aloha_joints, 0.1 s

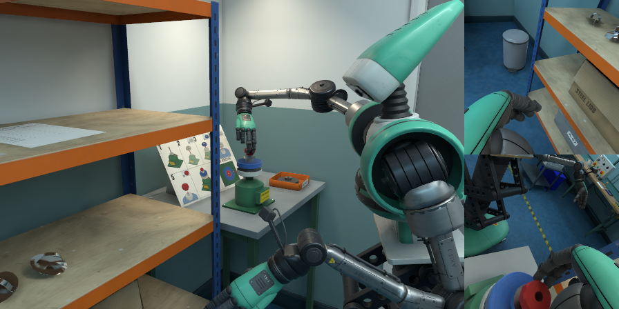R joints -49 127 42 51 151 -103 -117, 507 -435 232, 1 0 -100, -32 95 0, 39, tips 15 20 125, 24 74 126, 6 74 125, -10 40 66, -22 39 60. L joints -18 5 21 144 15 -70 67, 416 304 75, 52 -47 -71, -53 -83 16, 96, tips 15 12 123, 21 -106 124, 4 -106 125, -13 -107 122, -28 -104 102. Torso joints 204. Base. Camera 247 1007 569, 22 -95 -24, -97 -22 0
[-0.308, 0.094, 0.365, 2.510, 0.270, -1.215, 1.170, 1.00, 0.015, 0.012, 0.123, 0.021, -0.106, 0.124, 0.004, -0.106, 0.125, -0.013, -0.107, 0.122, -0.028, -0.104, 0.102, -0.851, 2.222, 0.726, 0.882, 2.640, -1.801, -2.048, 0.41, 0.015, 0.020, 0.125, 0.024, 0.074, 0.126, 0.006, 0.074, 0.125, -0.010, 0.040, 0.066, -0.022, 0.039, 0.060, 0.204, 0.000, 0.000, 0.000]

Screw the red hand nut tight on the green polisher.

[-0.307, 0.094, 0.365, 2.509, 0.271, -1.215, 1.169, 1.00, 0.015, 0.012, 0.123, 0.021, -0.106, 0.124, 0.004, -0.106, 0.125, -0.013, -0.107, 0.122, -0.028, -0.104, 0.102, -0.838, 2.207, 0.719, 0.902, 2.644, -1.770, -1.989, 0.26, 0.016, 0.035, 0.121, 0.023, 0.068, 0.124, 0.006, 0.069, 0.123, -0.010, 0.040, 0.064, -0.021, 0.040, 0.058, 0.205, 0.000, 0.000, 0.000]
